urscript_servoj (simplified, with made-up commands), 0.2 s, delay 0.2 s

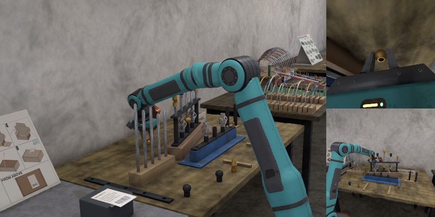R joints 1 20 92 -16 66 84, 847 -70 805, 5 -25 -97, 98 19 0, 31. Base. Camera -493 1232 1410, 67 -70 -23, -73 -68 -3
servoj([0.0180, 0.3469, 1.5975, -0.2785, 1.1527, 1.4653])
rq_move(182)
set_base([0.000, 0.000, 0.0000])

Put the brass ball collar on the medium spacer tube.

servoj([0.0248, 0.2989, 1.4468, -0.2364, 1.3164, 1.2633])
rq_move(255)
set_base([0.000, 0.000, 0.0001])
